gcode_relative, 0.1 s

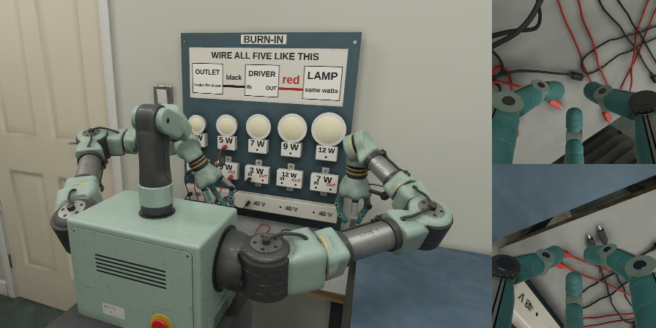R 509 -350 133, 12 -1 -99, -60 80 -8, 24, tips 0 -20 147, 17 10 147, -17 10 147. L 483 51 131, 20 -48 -85, 17 -84 51, 23, tips 0 20 146, 17 -10 147, -17 -9 146. Base. Camera -505 -367 583, 91 32 -28, 34 -94 2

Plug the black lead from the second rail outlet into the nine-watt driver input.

T1 G91 G1 X0.0 Y0.0 Z0.0 A0.0 B0.0 C0.0 S23.8
T2 G91 G1 X0.0 Y-2.3 Z-13.7 A-2.2 B0.7 C-4.0 S23.7
